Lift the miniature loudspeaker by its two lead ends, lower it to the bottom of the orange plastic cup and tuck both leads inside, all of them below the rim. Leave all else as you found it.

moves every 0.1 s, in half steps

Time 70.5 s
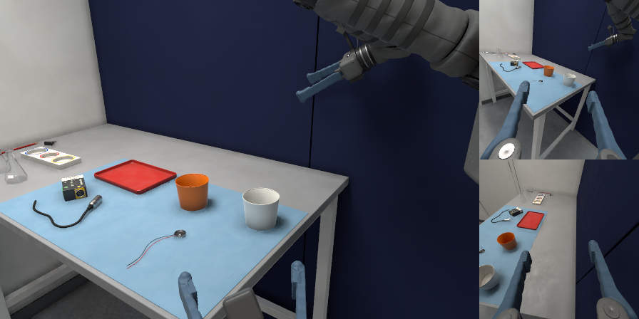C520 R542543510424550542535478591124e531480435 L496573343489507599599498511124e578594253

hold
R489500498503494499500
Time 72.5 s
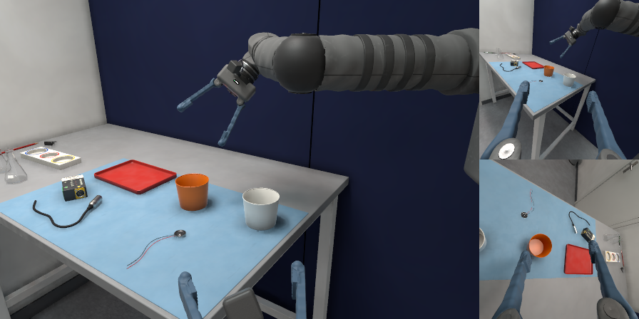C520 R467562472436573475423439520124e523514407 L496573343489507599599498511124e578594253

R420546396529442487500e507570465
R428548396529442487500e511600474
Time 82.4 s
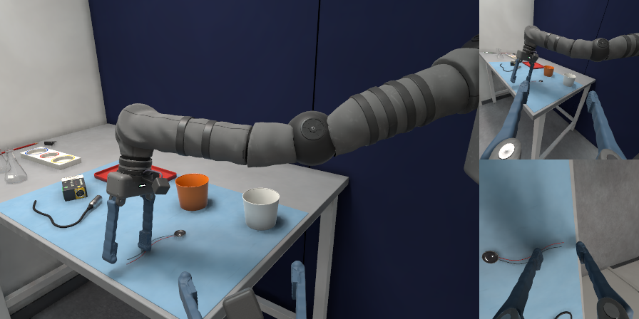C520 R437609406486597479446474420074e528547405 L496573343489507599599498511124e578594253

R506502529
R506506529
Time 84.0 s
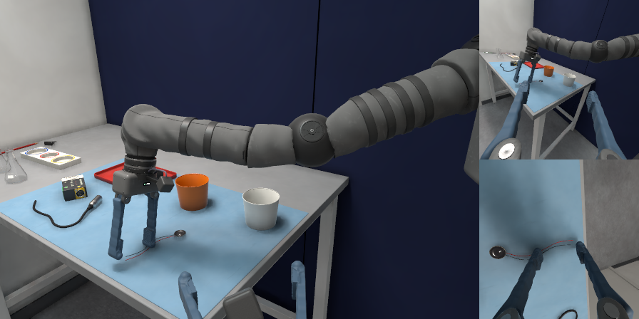C520 R438610411486597479446474420074e529549407 L496573343489507599599498511124e578594253

R500508500
R500500500
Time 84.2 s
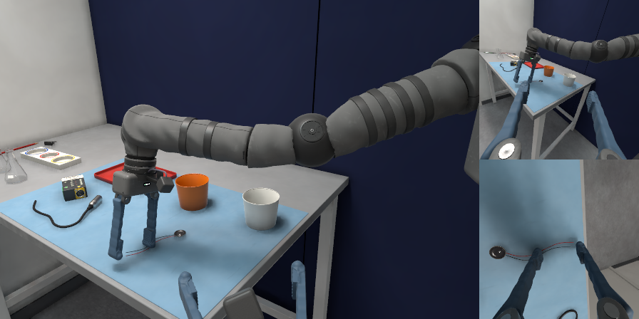C520 R438610411486597479446475420074e529549407 L496573343489507599599498511124e578594253

hold
hold
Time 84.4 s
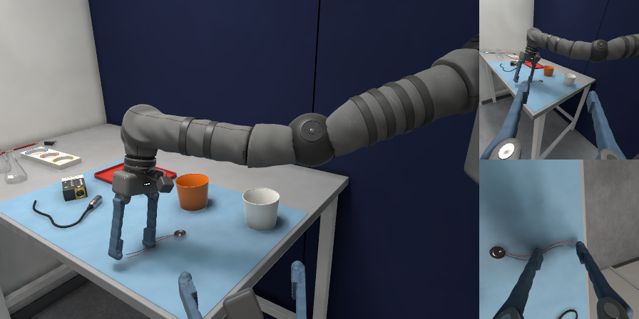C520 R438610411486597479446475420074e529549407 L496573343489507599599498511124e578594253

hold
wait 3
R500506500
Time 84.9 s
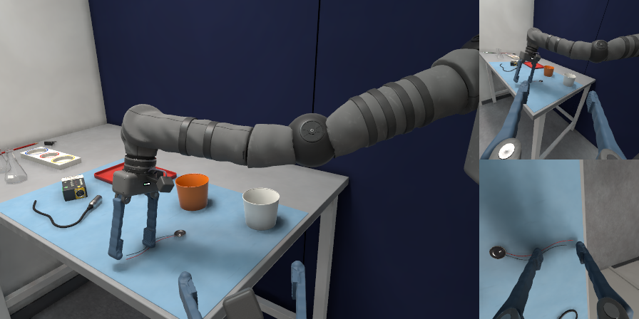C520 R438610411486597479446475420074e529549407 L496573343489507599599498511124e578594253

R500508500
R500512500
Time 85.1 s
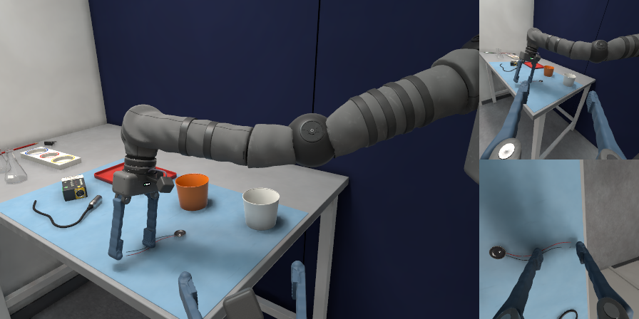C520 R438610411486597479446475420074e529549407 L496573343489507599599498511124e578594253

hold
R500512500
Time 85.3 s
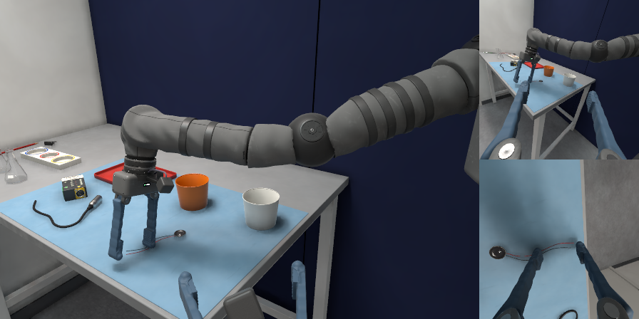C520 R438611411486597479446475420074e529549407 L496573343489507599599498511124e578594253

hold
hold
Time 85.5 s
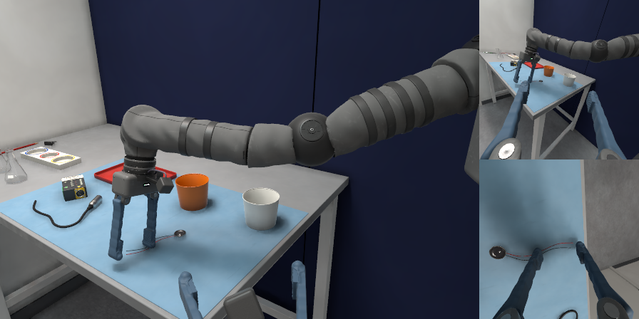C520 R438611411486597480446475419074e529549407 L496573343489507599599498511124e578594253

R500494500494504499500
R500476500489510496500
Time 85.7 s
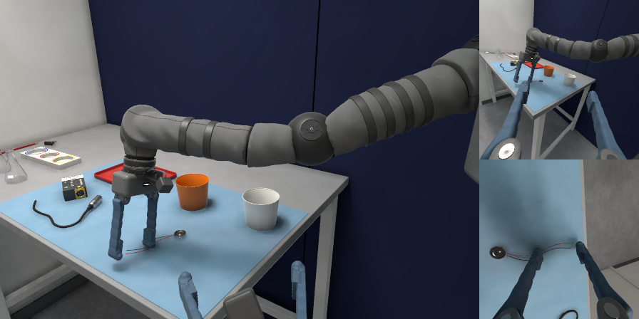C520 R438610411487597479445475420074e528548408 L496573343489507599599498511124e578594253

R501462498478524489500
R501454498470536484500
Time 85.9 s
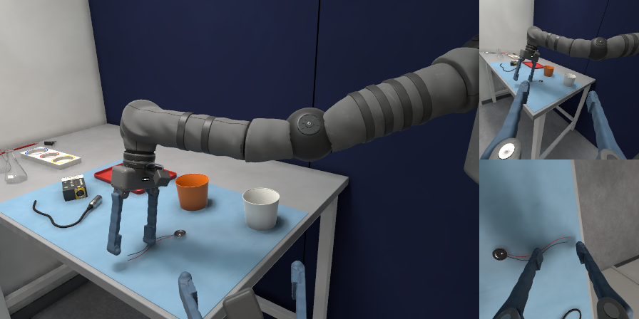C520 R438607411488596474439472426074e528547408 L496573343489507599599498511124e578594253

R500458496463546480500
R501466494458550477500
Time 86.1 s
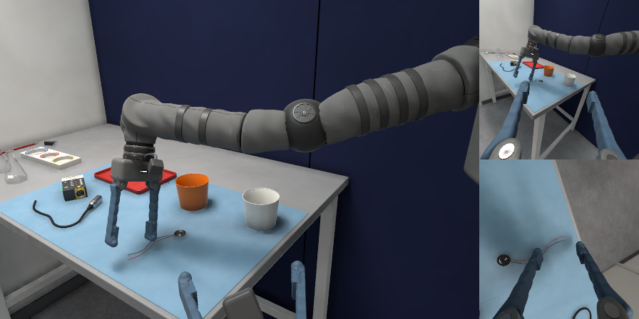C520 R438604410489593466428469438074e526543412 L496573343489507599599498511124e578594253

R502476489458552477500
R502486492456550476497
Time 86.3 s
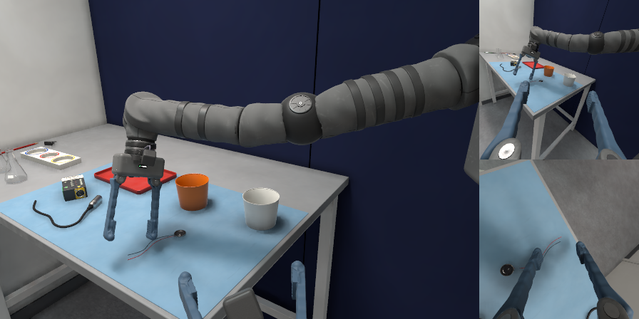C520 R438602409490589456418467453074e525541415 L496573343489507599599498511124e578594253

R503494490456550476500
R502496492458550477491
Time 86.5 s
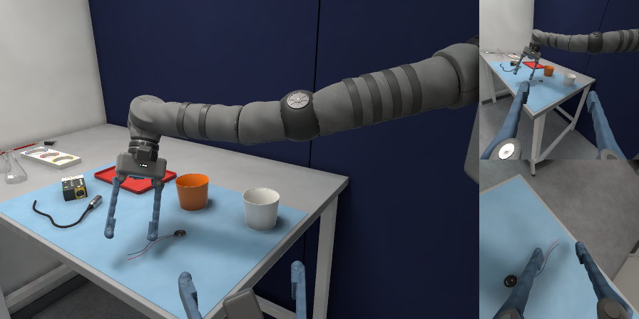C520 R438602409489586449412468465071e525540418 L496573343489507599599498511124e578594253

R504498489459552475500
R504502489459552475494
